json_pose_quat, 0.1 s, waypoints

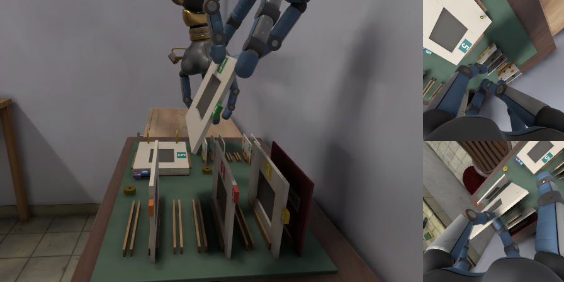R 696 -171 1183, -42 0 -91, 91 0 -42, 0, tips 0 -10 177, 121 0 176, 0 9 178, -116 0 177. L 722 129 1019, 19 0 -98, 0 100 0, 0, tips 0 -21 166, 29 -4 184, -1 -27 184, -30 -3 184. Base. Camera 613 -627 1217, 13 93 -34, 99 -12 5
{"right": {"position": [0.696, -0.171, 1.183], "rotation": [0.153, -0.690, -0.691, 0.154], "gripper": 0.000, "thumb": [0.000, -0.010, 0.177], "index": [0.121, 0.000, 0.176], "middle": [0.000, 0.009, 0.178], "ring": [-0.116, 0.000, 0.177]}, "left": {"position": [0.722, 0.129, 1.019], "rotation": [0.095, 0.000, 0.995, -0.002], "gripper": 0.000, "thumb": [0.000, -0.021, 0.166], "index": [0.029, -0.004, 0.184], "middle": [-0.001, -0.027, 0.184], "ring": [-0.030, -0.003, 0.184]}, "base": [0.000, 0.000, 0.000]}

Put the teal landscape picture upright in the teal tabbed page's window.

{"right": {"position": [0.695, -0.171, 1.183], "thumb": [0.000, 0.009, 0.164], "index": [0.120, 0.000, 0.176], "middle": [0.000, -0.019, 0.157]}, "left": {"thumb": [0.000, -0.012, 0.172], "index": [0.031, -0.001, 0.149], "middle": [0.000, -0.029, 0.148], "ring": [-0.029, 0.000, 0.148]}, "base": [0.000, 0.000, 0.001]}
